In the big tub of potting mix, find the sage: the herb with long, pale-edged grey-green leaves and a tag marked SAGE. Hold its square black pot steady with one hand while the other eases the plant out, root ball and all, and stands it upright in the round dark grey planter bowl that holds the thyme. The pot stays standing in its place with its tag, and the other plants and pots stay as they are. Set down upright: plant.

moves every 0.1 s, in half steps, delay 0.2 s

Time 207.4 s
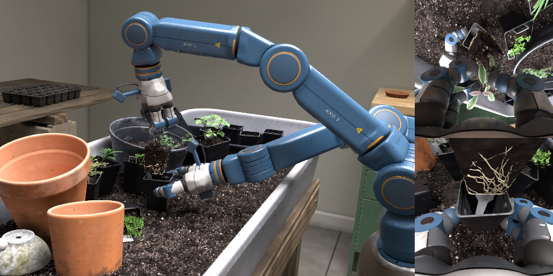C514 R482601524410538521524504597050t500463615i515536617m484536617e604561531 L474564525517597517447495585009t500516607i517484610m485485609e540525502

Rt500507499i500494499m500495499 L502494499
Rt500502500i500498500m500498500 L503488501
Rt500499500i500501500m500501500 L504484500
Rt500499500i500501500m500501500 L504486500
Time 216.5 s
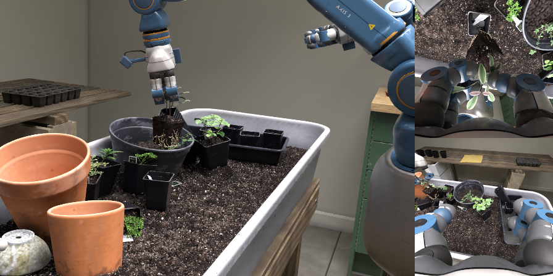C514 R571513587407531521523504597077t500449616i515549617m485549617e691462575 L479547526522597504499496600009t500516607i517484610m485485609e540476505

L512488518498536501500
L512488518496536502500
L511490521496538502500
L507492521496538502500
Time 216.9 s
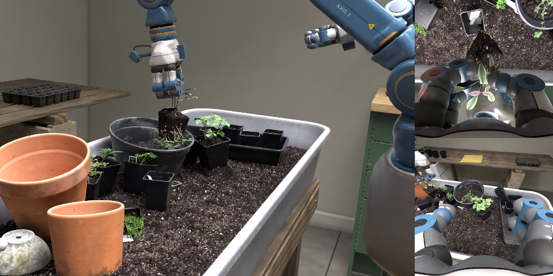C514 R571513587407531521523504597077t500449616i515549617m485549617e691462575 L482545530521598496527498596009t500516607i517484610m485485609e542474507

L503494519496536500500
L501496518496536500500
L496498518496536502500
L496496518495536503500
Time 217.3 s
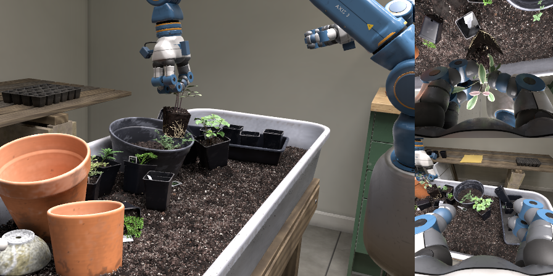C514 R571513587407531521523504597077t500449616i515549617m485549617e691462575 L483543534518598487553501585009t500516607i517484610m485485609e543474511

L495496521494538501500
L495496523496538500500
L494498522496536502500
L494498522496536502500
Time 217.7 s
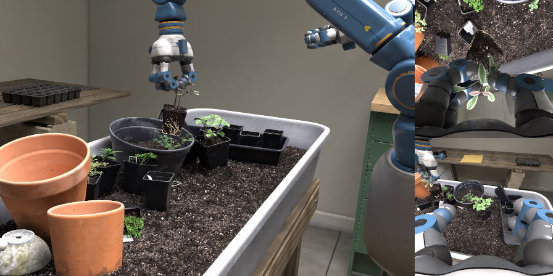C514 R571513587407531521523504597077t500449616i515549617m485549617e691462575 L482543539512597479575505566009t500516607i517484610m485485609e543476515

L493498524496536500500
L494498526496536500500
L491498525496538502500
L493498524496538502500
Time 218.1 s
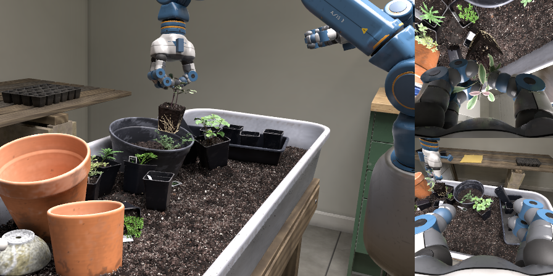C514 R571513587407531521523504597077t500449616i515549617m485549617e691462575 L481543544505596474590507542009t500516607i517484610m485485609e543478518

L494498526496536502500
L494498526496536502500
L493498524496538500500
L493498524496538500500
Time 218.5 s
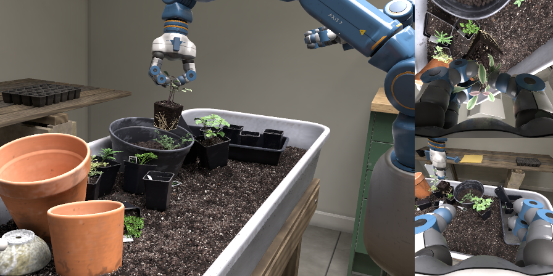C514 R571513587407531521523504597077t500449616i515549617m485549617e691462575 L479543550496596471599509514009t500516607i517484610m485485609e544479522

L492498523496536502500
L494498522496536502500
L494498522496536500500
L491498521496536500500
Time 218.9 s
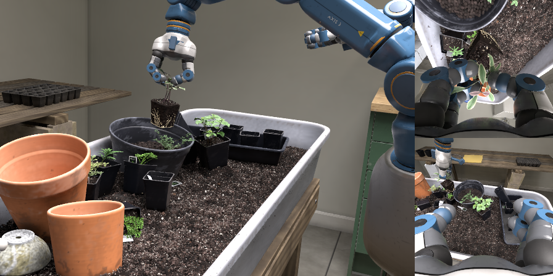C514 R571513587407531521523504597077t500449616i515549617m485549617e691462575 L477543556487595470599509486009t500516607i517484610m485485609e545480525

L489500522498538501500
L488502520498538501500
L487500518496536500500
L485500519496536500500
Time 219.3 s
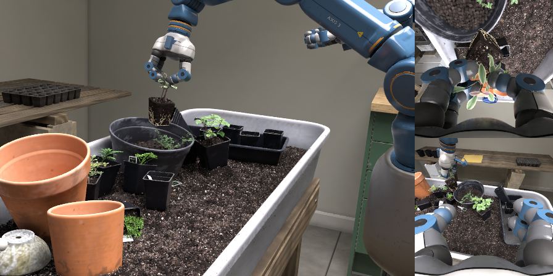C514 R571513587407532521523504597077t500449616i515549617m485549617e691462575 L475543561479594473590508458009t500516607i517484610m485485609e545481526

L484502520497538499500
L483502519497538499500
L482500517497536499500
L484500516496536500500
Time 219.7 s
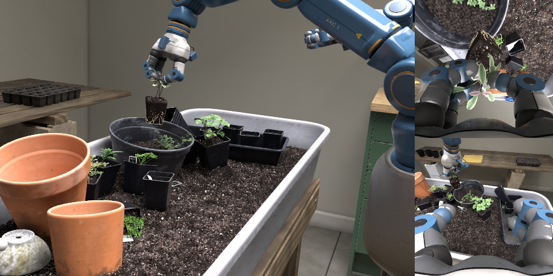C514 R571513587407532521523504597077t500449616i515549617m485549617e691462575 L472543565472593477575506434009t500516607i517484610m485485609e545482527

L484504516496538500500
L484504516497538499500
L483502514499536498500
L483502514497536499500
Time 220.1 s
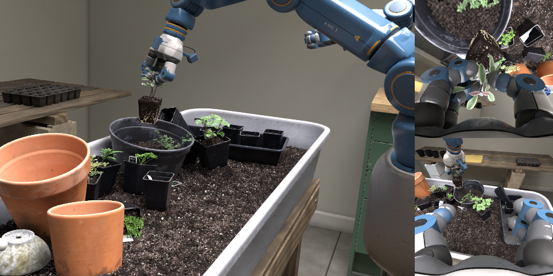C514 R571513587407531521523504597077t500449616i515549617m485549617e691462575 L468544569467593483553504415009t500516607i517484610m485485609e544484527

L484504513498538501500
L486506512498538501500
L487510509497536499500
L487514509499536498500
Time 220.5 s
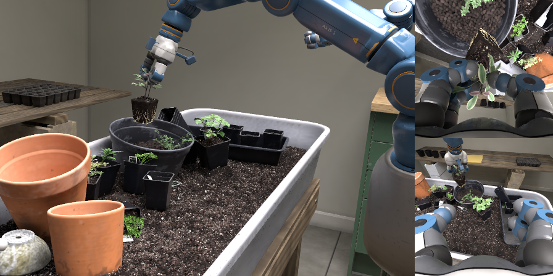C514 R571513587407532521523504597077t500449616i515549617m485549617e691462575 L464545572464593492526502404009t500516607i517484610m485485609e542486526

L487520509499534498500
L487526509499532498500
L489528508500528500500
L491526505500524500500
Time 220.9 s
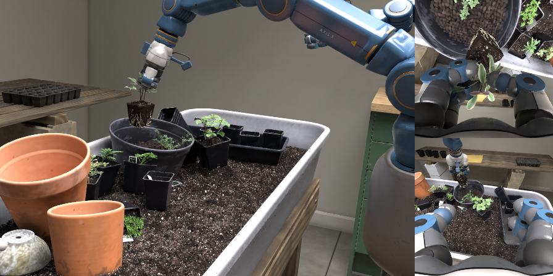C514 R571513587407531521523504597077t500449616i515549617m485549617e691462575 L461549574464593500500500400009t500516607i517484610m485485609e540488524

L495526503499518498500
L495526503499514498500
L495526503500510500500
L495528503500506500500
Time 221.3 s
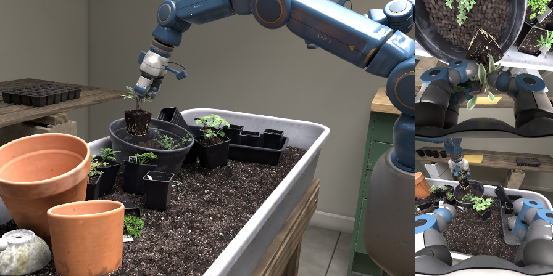C514 R571513587407531521523504597077t500449616i515549617m485549617e691462575 L459556576465594506483500401009t500516607i517484610m485485609e537492523

L496530502499504498500
L498526501
L500516500
L499504498
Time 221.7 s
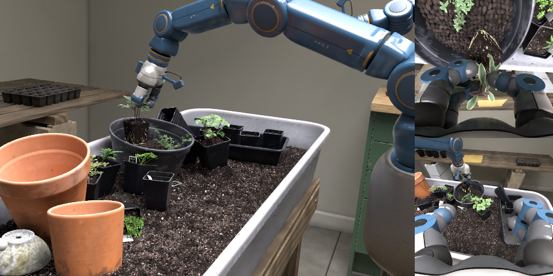C514 R571513587407531521523504597077t500449616i515549617m485549617e691462575 L458562576466594507478499402009t500516607i517484610m485485609e535497524

hold
hold
L502506499
L502512499
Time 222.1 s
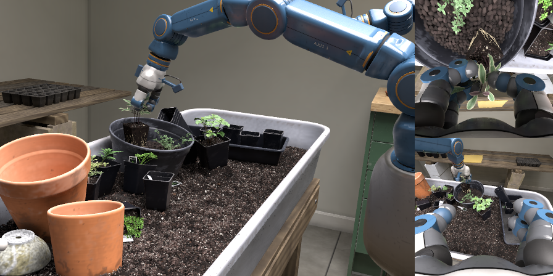C514 R571513587407531521523504597077t500449616i515549617m485549617e691462575 L458564576466594507478499402009t500516607i517484610m485485609e535498524

L501514497i497502499m501501499
L500512500
L500508500
L500504500
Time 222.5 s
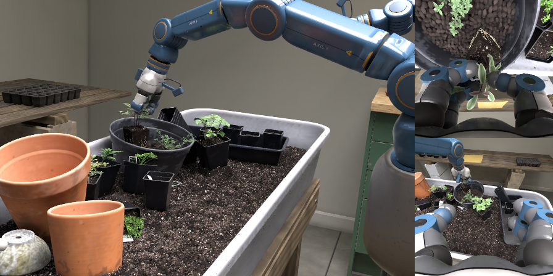C514 R571513587407531521523504597077t500449616i515549617m485549617e691462575 L458566576466594507478499402009t500516607i517484610m485485608e535498524

hold
hold
hold
hold
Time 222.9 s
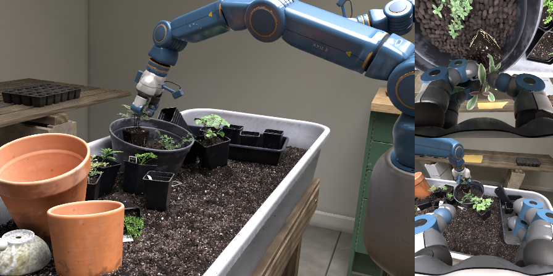C514 R571513587407531521523504597077t500449616i515549617m485549617e691462575 L458568576466594507478499402009t500516607i517484610m485485608e535499525

L502502499
hold
L500502500
hold
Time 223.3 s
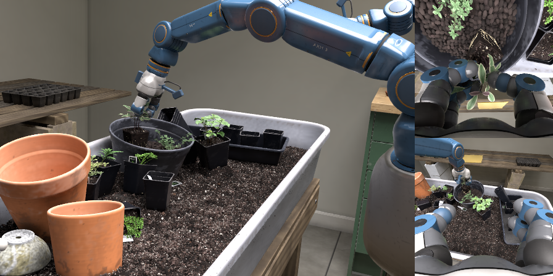C514 R571513587407531521523504597077t500449616i515549617m485549617e691462575 L458568576466594507478499402009t500516607i517484610m485485608e535499525

hold
L501500497
hold
hold
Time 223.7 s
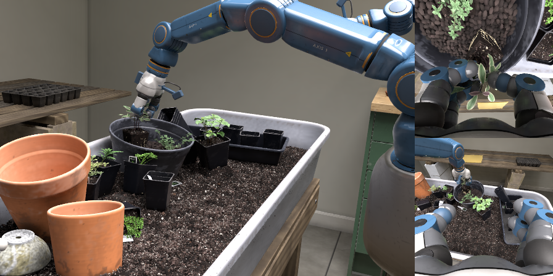C514 R571513587407531521523504597077t500449616i515549617m485549617e691462575 L458568576466594507478499402009t500516607i517484610m485485608e535500525

L500498500
hold
L500500500
L500504500
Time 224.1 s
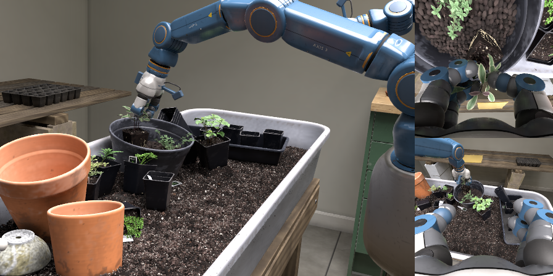C514 R571513587407531521523504597077t500449616i515549617m485549617e691462575 L458568576466594507479499402009t500516607i517484610m485485608e534499525

L502506499
L502504499
L500502500
hold
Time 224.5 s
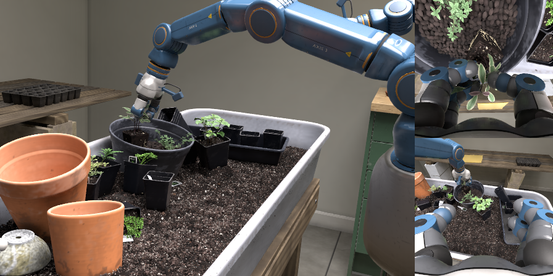C514 R571513587407531521523504597077t500449616i515549617m485549617e691462575 L458569576466594507478499402009t500516607i517484610m485485608e534500525

hold
hold
hold
L500504500
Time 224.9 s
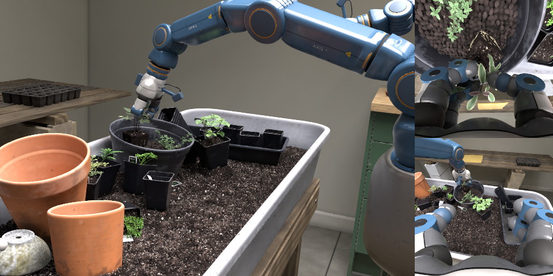C514 R571513587407531521523504597077t500449616i515549617m485549617e691462575 L458570576466594507478499402009t500516607i517484610m485485608e534500525

L500508500
hold
L502504499
hold
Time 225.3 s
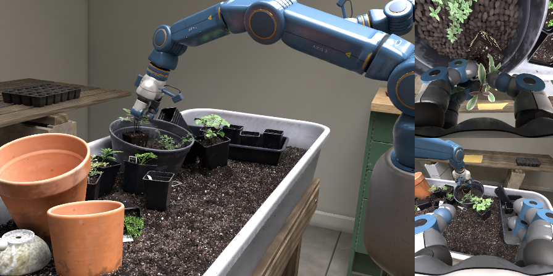C514 R571513587407531521523504597077t500449616i515549617m485549617e691462575 L458571576466594507478499402009t500516607i517484610m485485608e534501525

hold
L499500498
hold
L500500500
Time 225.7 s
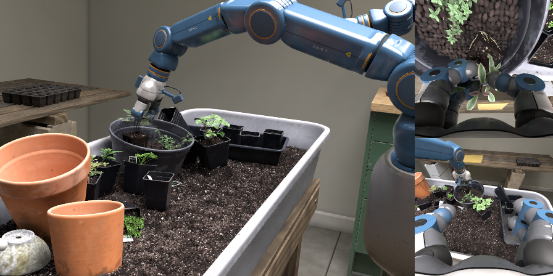C514 R571513587407531521523504597077t500449616i515549617m485549617e691462575 L458571576466594507478499402009t500516607i517484610m485485608e534501525

hold
L500504500
L500506500
hold
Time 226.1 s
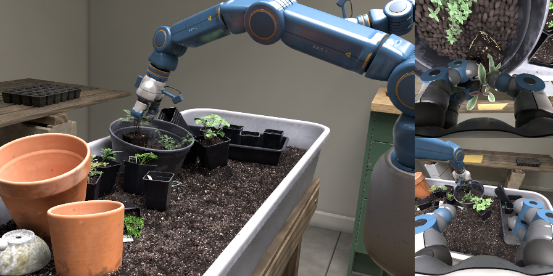C514 R571513587407531521523504597077t500449616i515549617m485549617e691462575 L458571576466594507478499402009t500516607i517484610m485485608e534501525

L500502500
Li498502498
Lm500501500
L501500497
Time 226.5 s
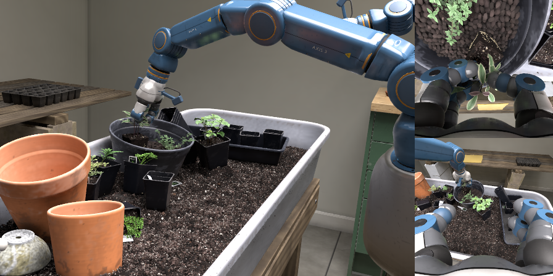C514 R571513587407531521523504597077t500449616i515549617m485549617e691462575 L458572576466594507478499402009t500516607i517484610m485485608e534501525

hold
hold
hold
hold
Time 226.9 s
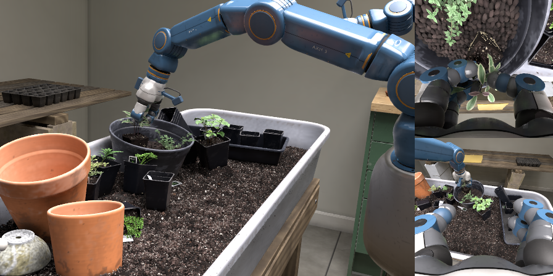C514 R571513587407531521523504597077t500449616i515549617m485549617e691462575 L458572576466594507478499402009t500516607i517483609m485485609e534501525

hold
hold
hold
hold
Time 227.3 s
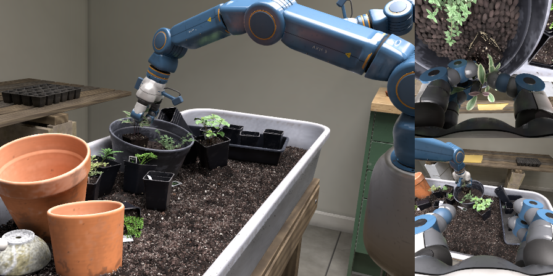C514 R571513587407531521523504597077t500449616i515549617m485549617e691462575 L458572576466594507478499402009t500516607i517483609m485485609e534501525

hold
hold
hold
hold
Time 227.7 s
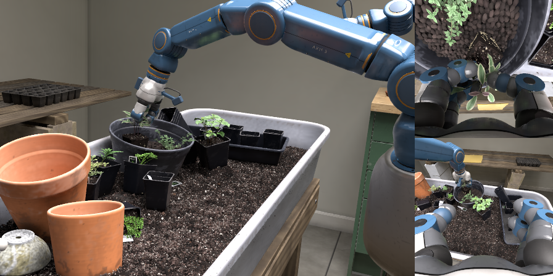C514 R571513587407531521523504597077t500449616i515549617m485549617e691462575 L458572576466594507478499402009t500516607i517483609m485485609e534501525

hold
hold
hold
hold
